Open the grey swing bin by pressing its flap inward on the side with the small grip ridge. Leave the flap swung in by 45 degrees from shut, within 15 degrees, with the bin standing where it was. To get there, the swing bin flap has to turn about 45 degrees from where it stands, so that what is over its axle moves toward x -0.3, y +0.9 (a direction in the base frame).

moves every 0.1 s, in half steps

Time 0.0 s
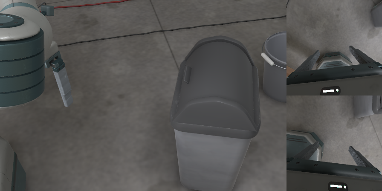C544 R428648406500600500584500446128e451560327 L382648497500600500584500445128e307588535

R498498500500500500460 L498498500
R510500506501504498460
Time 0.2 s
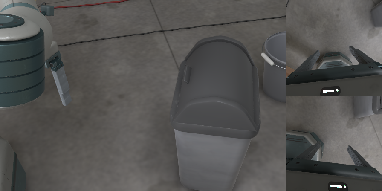C544 R428648406500600500584500445101e451560327 L382648497500600500584500445128e307588535

R528504516503512493460
R554510530505520486460
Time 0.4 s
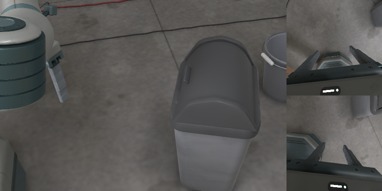C544 R431649408502600501582499442061e451562327 L382648497500600500584500445128e307588535

R578514543508528482460
R594518552510534479460
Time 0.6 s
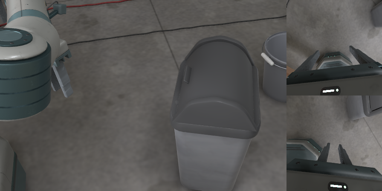C544 R438650412508600503576496435021e452567328 L382648497500600500584500445128e307588535

R601518554509538477464
R601518556509538477500
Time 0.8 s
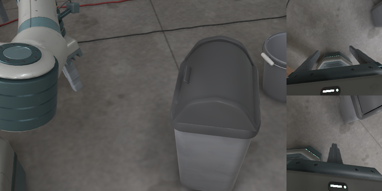C544 R447652417514599504568493427000e452574330 L382648497500600500584500445128e307588535

R601516556509538475500
R603516556509538475500
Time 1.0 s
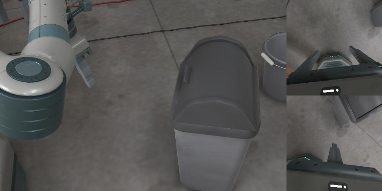C544 R456654422521598505559491419000e452582333 L382648497500600500584500445128e307588535

R603518554511538475500
R603516554511538475500
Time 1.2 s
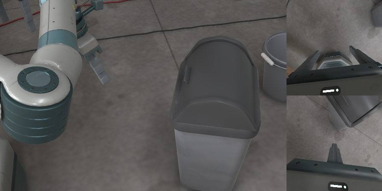C544 R465656427528596505548490413000e451589338 L382648497500600500584500445128e307588535

R603516554511538475500
R601516554509538475500
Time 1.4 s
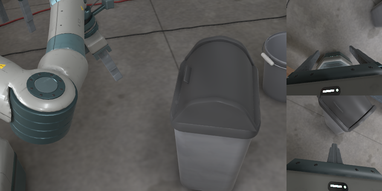C544 R474657431535594504537490408000e451596343 L382648497500600500584500445128e307588535

R601516554509538475500
R601516552508538473500
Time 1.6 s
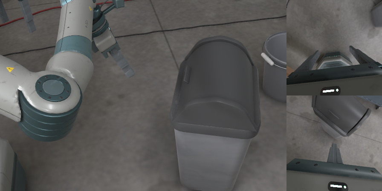C544 R483659436541591501526490404000e451602349 L382648497500600500584500445128e307588535

R601514552510538473500
R601514552510538473500
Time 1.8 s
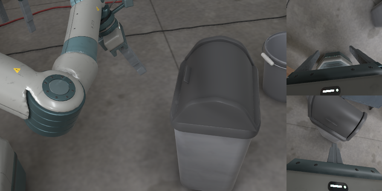C544 R492661441548588499513491401000e450607356 L382648497500600500584500445128e307588535

R603514552511538475500
R603514552511536475500
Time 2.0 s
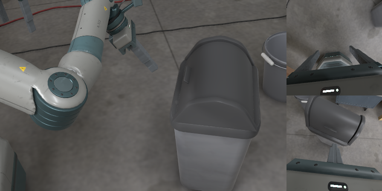C544 R501662445553584495501493400000e449612363 L382648497500600500584500445128e307588535

R600514551509536475500
R589512545509532477500e493522592
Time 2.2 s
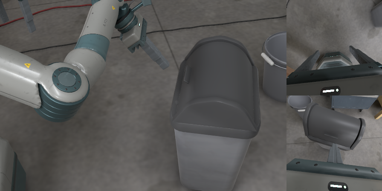C544 R508664448557582492493495400000e449615371 L382648497500600500584500445128e307588535

R571508539508526480500e494514579
R547502524505518485500
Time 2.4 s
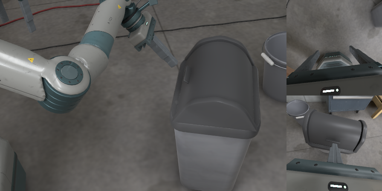C544 R515665453561578488482499402000e448616379 L382648497500600500584500445128e307588535

R524500513
hold
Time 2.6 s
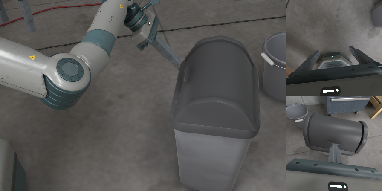C544 R517665454563577487480500402000e448616382 L382648497500600500584500445128e307588535

hold
R500496500
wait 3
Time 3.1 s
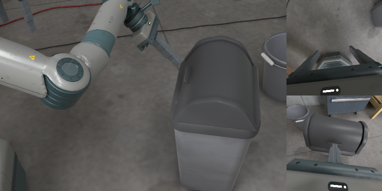C544 R518665454563577487480500402000e448617382 L382648497500600500584500445128e307588535

R498494499
hold
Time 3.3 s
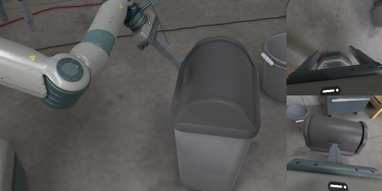C544 R518665454563576487480500402000e448617382 L382648497500600500584500445128e307588535

R498494499
hold
hold
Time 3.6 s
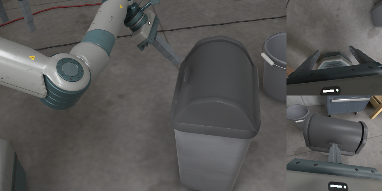C544 R518665454563577487480500402000e448616382 L382648497500600500584500445128e307588535

R510510498
R519526495500502500500
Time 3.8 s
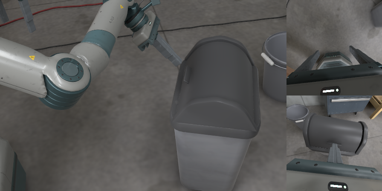C544 R519666453563577487480500402000e448616382 L382648497500600500584500445128e307588535

R527538494
R529540493
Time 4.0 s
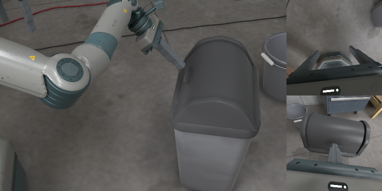C544 R520669453563577486479500402000e447617383 L382648497500600500584500445128e307588535

R525534494
R521530495502500500500
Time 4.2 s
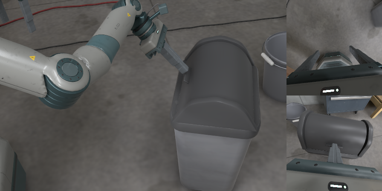C544 R524673452563577486479500402000e447618384 L382648497500600500584500445128e307588535

R518530496
R516532496
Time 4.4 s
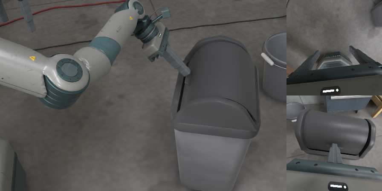C544 R525676452563577487479500402000e446619384 L382648497500600500584500445128e307588535

R517538494
R521542493
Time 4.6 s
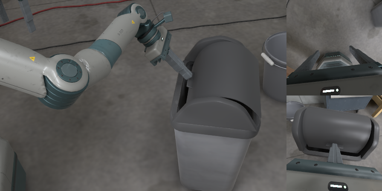C544 R527680452563577487479500402000e446619385 L382648497500600500584500445128e307588535

R529546491
R533544492
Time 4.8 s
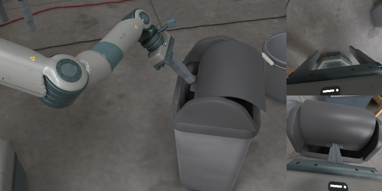C544 R530684451563577487479500402000e445620386 L382648497500600500584500445128e307588535

R535540492500500500500
R535532492
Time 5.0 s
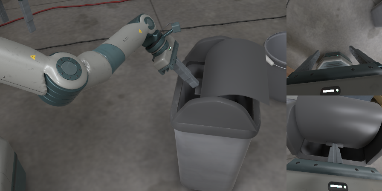C544 R532687450563577486479500402000e444621389 L382648497500600500584500445128e307588535

R531522493
R523516495
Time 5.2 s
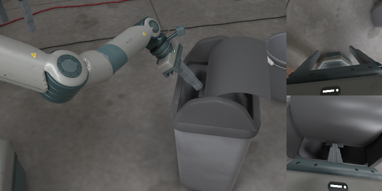C544 R536690450563577486479500402000e444620391 L382648497500600500584500445128e307588535

R514508497
hold
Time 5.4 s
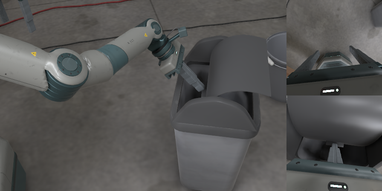C544 R537691449563577486479500402000e444620392 L382648497500600500584500445128e307588535

hold
hold
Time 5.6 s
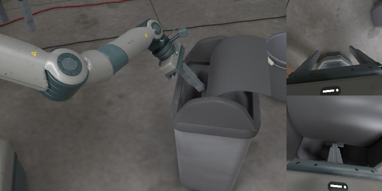C544 R537691449563577486479500402000e444620392 L382648497500600500584500445128e307588535

R484478502
R464456506500500500540e509494475
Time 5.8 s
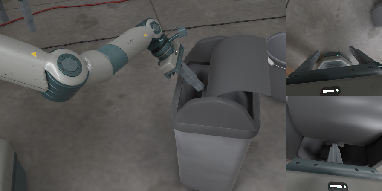C544 R536689450563577487479500402003e444620392 L382648497500600500584500445128e307588535

R445426511500500500540
R429410514500500500540
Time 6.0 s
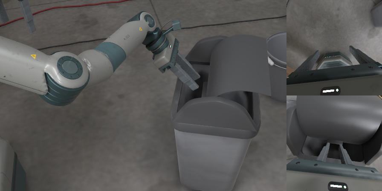C544 R531683451563577487479500402055e445620388 L382648497500600500584500445128e307588535

R420402517500500500540
R420402517500500500540
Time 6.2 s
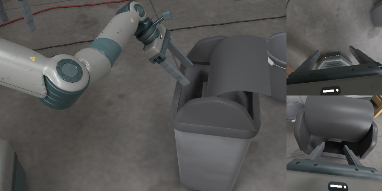C544 R524675452563577487479501402095e446619384 L382648497500600500584500445128e307588535

R431414514500502500540
R445432511500502500529
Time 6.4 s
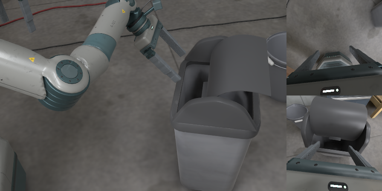C544 R518667454563577487479501402128e447618382 L382648497500600500584500445128e307588535

R466458506
R482478502
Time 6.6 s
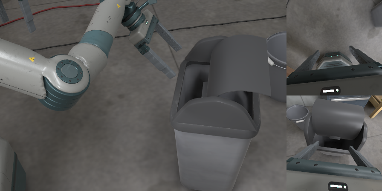C544 R516664454563577487479501402128e447618382 L382648497500600500584500445128e307588535

hold
hold
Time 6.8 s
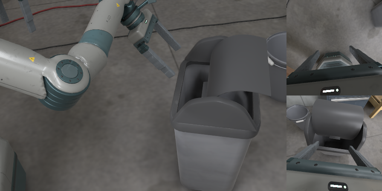C544 R515664454563577487478501402128e447618382 L382648497500600500584500445128e307588535

hold
hold
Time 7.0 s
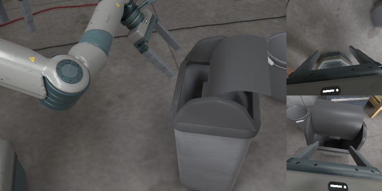C544 R515664454563577487478501402128e447618382 L382648497500600500584500445128e307588535

hold
hold
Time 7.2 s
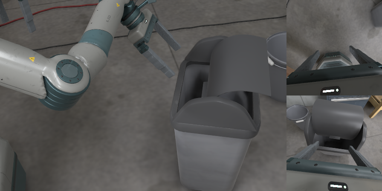C544 R515664454563577486478501402128e447618382 L382648497500600500584500445128e307588535

hold
hold
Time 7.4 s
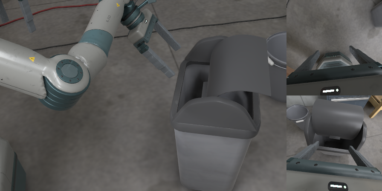C544 R515664454563577486478501402128e447618382 L382648497500600500584500445128e307588535

hold
hold
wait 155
done
